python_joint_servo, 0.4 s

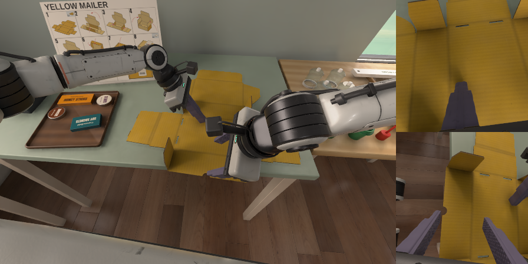R joints 107 28 -113 129 69 -54 22, 373 -3 83, 28 33 -90, 96 -10 26, 80. L joints 80 31 -93 75 107 -58 -51, 554 60 19, 4 -50 -86, -100 -5 -2, 0. Torso joints 302. Base. Head 8 53. Camera 142 12 483, 60 9 -79, 15 -99 0
right.servo_j([1.861, 0.484, -1.966, 2.258, 1.207, -0.947, 0.390])
right.gripper.move(0.080)
left.servo_j([1.397, 0.535, -1.629, 1.301, 1.867, -1.016, -0.898])
left.gripper.move(0.000)
torso.move(0.302)
base.move(0.000, 0.000, 0.000)
head.move(0.148, 0.920)

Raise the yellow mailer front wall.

right.servo_j([1.735, 0.261, -1.968, 2.147, 1.013, -1.007, 0.594])
left.servo_j([1.379, 0.520, -1.638, 1.285, 1.865, -1.009, -0.903])
left.gripper.move(0.001)
head.move(0.147, 0.919)
